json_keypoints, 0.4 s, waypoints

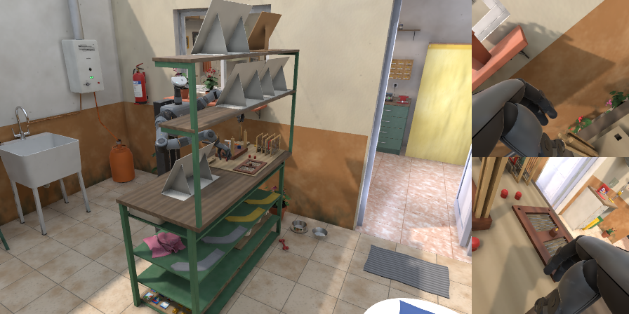R 590 -123 995, 0 -1 -100, 84 55 0, 37, tips 17 20 124, 26 73 125, 6 73 125, -13 40 67. L 396 448 1135, 1 0 -100, 5 -100 0, 32, tips 16 -23 123, 26 -71 125, 6 -71 125, -13 -40 67. Base. Camera 1816 -1952 1857, -49 80 -36, 85 52 0
{"right": {"points": [589.6, -122.8, 1115.2, 565.9, -138.9, 995.3, 613.3, -107.9, 995.1], "thumb": [16.7, 20.2, 124.0], "index": [25.9, 73.2, 125.1], "middle": [5.6, 73.3, 124.7], "ring": [-13.1, 40.0, 66.7]}, "left": {"points": [394.8, 447.5, 1255.5, 396.8, 422.1, 1135.4, 394.3, 473.6, 1135.6], "thumb": [16.4, -23.0, 123.1], "index": [25.7, -71.2, 124.5], "middle": [5.6, -71.1, 124.6], "ring": [-13.1, -40.0, 66.6]}, "base": [0.0, 0.0, 0.000]}

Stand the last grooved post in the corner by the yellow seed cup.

{"right": {"points": [589.7, -122.8, 1115.1, 566.1, -138.9, 995.2, 613.3, -108.0, 995.1], "thumb": [16.8, 20.1, 124.0], "index": [26.2, 73.0, 125.3], "middle": [5.6, 73.4, 124.7], "ring": [-13.3, 40.1, 65.9]}, "left": {"points": [395.1, 446.9, 1212.2, 396.1, 420.8, 1092.3, 393.7, 472.6, 1092.2], "thumb": [16.4, -23.9, 123.1], "index": [25.5, -70.2, 124.5], "middle": [5.6, -69.6, 124.6], "ring": [-13.3, -40.0, 65.9]}}
